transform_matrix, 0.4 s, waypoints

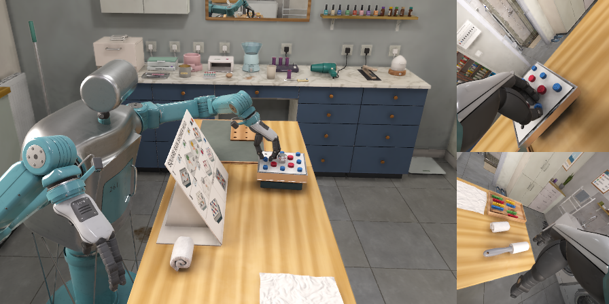R 465 -553 1072, 0 0 -100, 87 -50 0, 96, tips 15 -12 123, 21 106 124, 4 106 125. L 632 264 924, 0 0 -100, -100 -4 0, 16, tips 15 -34 123, 24 -65 124, 6 -66 126. Base. Camera 836 -1047 1588, -23 87 -44, 97 26 1
right matrix: 0.501 0.865 0.000 0.465 0.865 -0.501 -0.001 -0.553 -0.001 0.000 -1.000 1.072; gripper: 0.096; thumb: 0.015 -0.012 0.123; index: 0.021 0.106 0.124; middle: 0.004 0.106 0.125
left matrix: 0.043 -0.999 -0.001 0.632 -0.999 -0.043 0.004 0.264 -0.004 0.001 -1.000 0.924; gripper: 0.016; thumb: 0.015 -0.034 0.123; index: 0.024 -0.065 0.124; middle: 0.006 -0.066 0.126
base: 0.000 0.000 0.000

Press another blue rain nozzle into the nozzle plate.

left matrix: 0.043 -0.999 0.002 0.632 -0.999 -0.043 0.003 0.264 -0.003 -0.002 -1.000 0.925; gripper: 0.018; thumb: 0.015 -0.031 0.124; index: 0.024 -0.065 0.125; middle: 0.006 -0.065 0.125
